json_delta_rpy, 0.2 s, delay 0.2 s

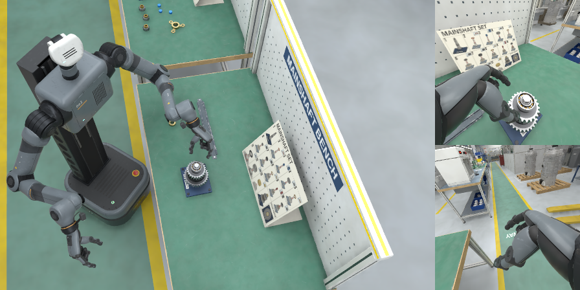R 514 -502 243, 62 25 -74, 29 -95 -8, 48, tips 17 2 124, 28 90 125, 6 44 75, -13 40 66. L 611 124 201, 14 -56 -82, -92 -37 9, 42, tips 17 -6 124, 27 -86 125, 6 -44 75, -13 -40 67. Base. Camera 1061 -663 1922, -21 44 -87, 85 52 6

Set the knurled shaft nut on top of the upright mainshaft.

{"right": {"position": {"x": 0.2, "y": -0.3, "z": 4.6}}, "left": {"position": {"x": 0.2, "y": 0.0, "z": 4.8}, "grip": 0.43}}
